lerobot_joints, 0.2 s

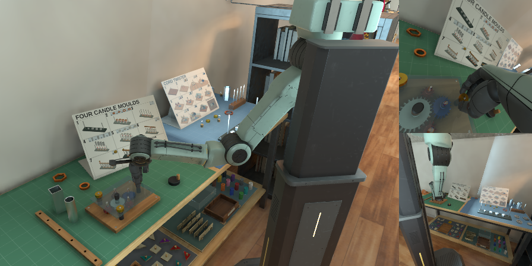R joints -96 30 73 -38 -101 83, 144 606 75, 0 1 -100, 100 8 0, 16, tips 19 39 148, 31 74 149, 8 74 149, -14 51 67. Torso joints 730. Base. Camera -835 509 821, 87 -13 -47, -14 -99 3
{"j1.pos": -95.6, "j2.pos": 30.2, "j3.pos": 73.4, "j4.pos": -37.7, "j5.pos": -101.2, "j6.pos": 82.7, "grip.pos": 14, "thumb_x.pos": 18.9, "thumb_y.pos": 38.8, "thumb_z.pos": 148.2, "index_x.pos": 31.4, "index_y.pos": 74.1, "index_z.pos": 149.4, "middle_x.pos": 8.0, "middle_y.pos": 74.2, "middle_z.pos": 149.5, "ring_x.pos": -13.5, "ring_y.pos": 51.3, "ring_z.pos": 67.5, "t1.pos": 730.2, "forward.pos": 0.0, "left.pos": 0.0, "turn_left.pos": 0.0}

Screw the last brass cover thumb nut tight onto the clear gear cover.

{"j1.pos": -95.8, "j2.pos": 36.5, "j3.pos": 62.6, "j4.pos": -37.1, "j5.pos": -107.6, "j6.pos": 98.7, "grip.pos": 1, "thumb_x.pos": 24.3, "thumb_y.pos": 68.6, "thumb_z.pos": 136.8, "index_x.pos": 28.7, "index_y.pos": 60.6, "index_z.pos": 144.9, "middle_x.pos": 7.3, "middle_y.pos": 59.6, "middle_z.pos": 143.1, "ring_x.pos": -13.5, "ring_y.pos": 50.9, "ring_z.pos": 67.9, "t1.pos": 730.2, "forward.pos": 0.0, "left.pos": 0.0, "turn_left.pos": 0.0}
